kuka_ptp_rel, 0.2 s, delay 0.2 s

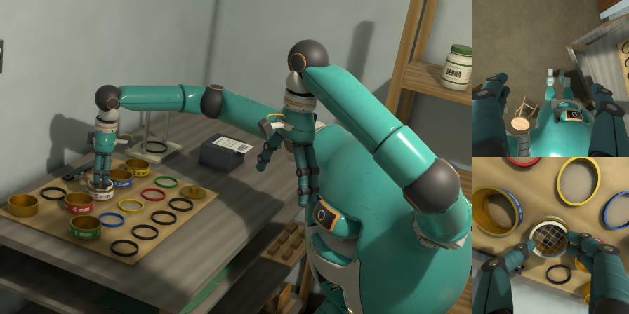R joints 34 90 -9 75 88 -91 -69, 438 -613 864, -1 -1 -100, 45 89 -1, 47, tips 0 -32 146, 12 32 147, -12 32 146. L joints 140 60 -67 90 -57 115 -18, 423 121 1205, 0 0 -100, 0 -100 0, 126, tips 0 75 145, 12 -74 147, -12 -74 147. Torso joints 411. Base. Camera 1266 1095 1774, -55 -74 -39, -83 54 15

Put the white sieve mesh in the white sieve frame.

R: PTP_REL {A1 -0.29, A2 0.00, A3 0.10, A4 0.12, A5 0.03, A6 0.18, A7 0.04}
R: GRIP(32.2)
